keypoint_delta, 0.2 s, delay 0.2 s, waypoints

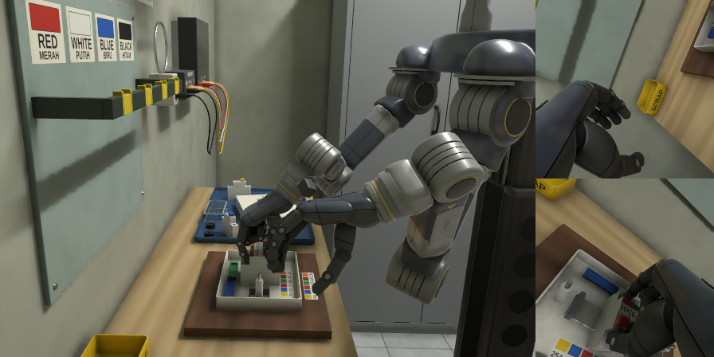R -10 394 839, 1 100 -2, -100 1 1, 25, tips 14 17 124, 14 71 125, 7 45 63, -10 43 56, -22 41 51. L 49 287 557, -42 86 -27, 84 26 -47, 46, tips 15 -16 124, 21 -77 125, 4 -78 125, -12 -78 122, -27 -80 109. Base. Camera 483, 1 26 96, 100 -2 0

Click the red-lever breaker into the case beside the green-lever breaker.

R499495500487500501518500501t502519497i503484496r500500500l500500500 L500499499496500504504502499t500500500i500501500m500501500r500500500l500500500 B500500500
